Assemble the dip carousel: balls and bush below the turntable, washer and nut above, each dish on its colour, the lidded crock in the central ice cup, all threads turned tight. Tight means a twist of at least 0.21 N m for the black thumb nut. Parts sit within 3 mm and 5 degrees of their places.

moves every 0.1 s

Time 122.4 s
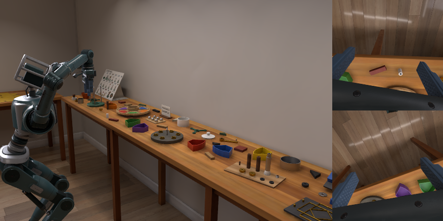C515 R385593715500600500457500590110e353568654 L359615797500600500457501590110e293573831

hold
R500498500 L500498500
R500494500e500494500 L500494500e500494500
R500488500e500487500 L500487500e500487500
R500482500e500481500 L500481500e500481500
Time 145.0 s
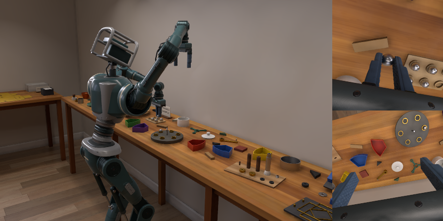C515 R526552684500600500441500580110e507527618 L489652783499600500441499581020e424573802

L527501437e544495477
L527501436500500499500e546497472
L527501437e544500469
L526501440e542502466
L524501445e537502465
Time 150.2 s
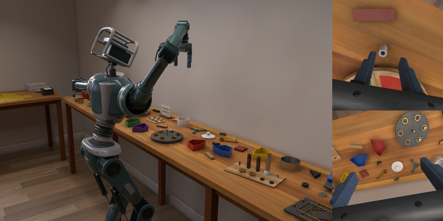C515 R526552684500600500441500580110e507527618 L404653835500600501428500569040e345597787

L509516500
L508521501
L504522500499500500500
L501520500
L500517500500500500500
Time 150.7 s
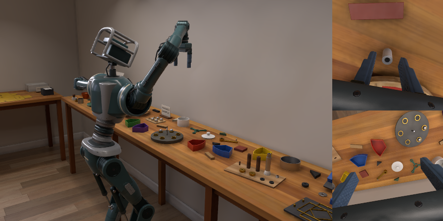C515 R526552684500600500441500580110e507527618 L407663835500600500428500569040e348594790

L500511500
hold
hold
hold
L500499500500500500460
hold
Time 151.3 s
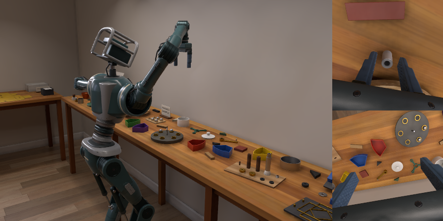C515 R526552684500600500441500580110e507527618 L407666835500600500428500569033e348594790

L500500500
hold
hold
hold
L500493500
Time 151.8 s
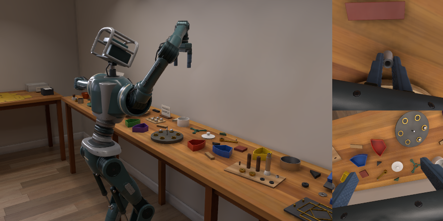C515 R526552684500600500441500580110e507527618 L407665835500600500428500569016e348594790

L501481499
L506469493
L512461484
L522465472
L532477460
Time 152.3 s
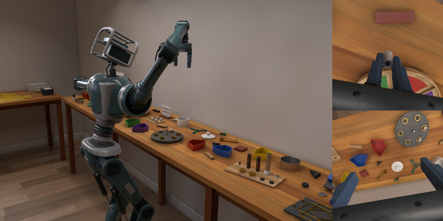C515 R526552684500600500441500580110e507527618 L414649826500600500428500569016e348594790

L539488452
L541494448
L541496447
L542496447
L542496448e542480520
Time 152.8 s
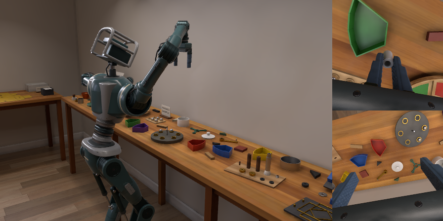C515 R526552684500600500441500580110e507527618 L437646799499600500428499569016e360588798

L542496448500500499500e551476519
L542496448e558475516
L542497447e565477512
L543496447e569479507
L543496447e572481500
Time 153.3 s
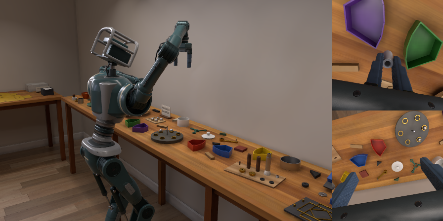C515 R526552684500600500441500580110e507527618 L457644775499600501428499569016e391576807

L543496447e573483492
L543496447e572486485
L543496447e570489478
L544496447e566491472
L544496447
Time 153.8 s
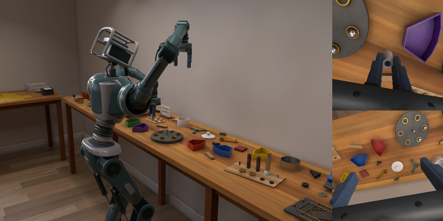C515 R526552684500600500441500580110e507527618 L483641745499600500428499569016e429568799

L544496447
L543496448
L541496451e545500457
L535497458e535499461
L527498468
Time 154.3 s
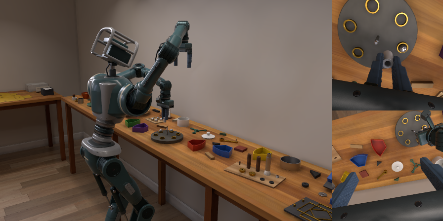C515 R526552684500600500441500580110e507527618 L503639720499600500428499569016e455568778

L517499480
L508499492
hold
hold
hold
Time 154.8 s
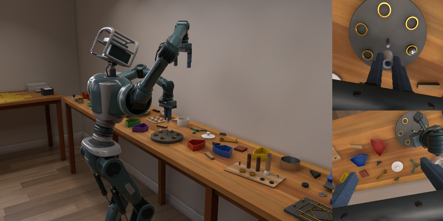C515 R526552684500600500441500580110e507527618 L506639717500600500428500569016e459569774

L499510498
L498519497
L498522498
L499517499
L499510499
